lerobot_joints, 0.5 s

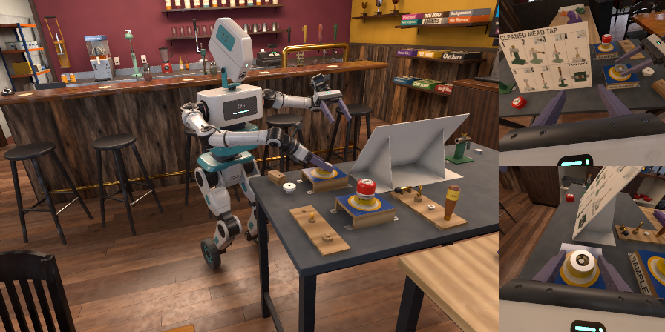R joints 82 13 -74 50 -69 52 -46, 681 67 89, 28 77 -57, 94 -33 1, 80. L joints 54 67 -22 121 -112 77 27, 546 302 211, 79 -21 -58, -26 -97 0, 80. Torso joints 262. Base. Camera 1492 -801 618, -78 48 -41, 55 84 -6
{"right_j1.pos": 82.4, "right_j2.pos": 12.5, "right_j3.pos": -74.0, "right_j4.pos": 50.0, "right_j5.pos": -69.1, "right_j6.pos": 52.4, "right_j7.pos": -45.9, "right_grip.pos": 62, "left_j1.pos": 53.6, "left_j2.pos": 67.1, "left_j3.pos": -22.5, "left_j4.pos": 121.5, "left_j5.pos": -111.6, "left_j6.pos": 76.8, "left_j7.pos": 27.2, "left_grip.pos": 63, "t1.pos": 261.9, "forward.pos": 0.0, "left.pos": 0.0, "turn_left.pos": 0.0}

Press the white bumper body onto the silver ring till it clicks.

{"right_j1.pos": 85.4, "right_j2.pos": 20.2, "right_j3.pos": -77.2, "right_j4.pos": 62.6, "right_j5.pos": -73.7, "right_j6.pos": 48.1, "right_j7.pos": -31.9, "right_grip.pos": 60, "left_j1.pos": 53.6, "left_j2.pos": 67.1, "left_j3.pos": -22.5, "left_j4.pos": 121.5, "left_j5.pos": -111.6, "left_j6.pos": 76.9, "left_j7.pos": 27.2, "left_grip.pos": 63, "t1.pos": 261.8, "forward.pos": 0.0, "left.pos": 0.0, "turn_left.pos": 0.0}
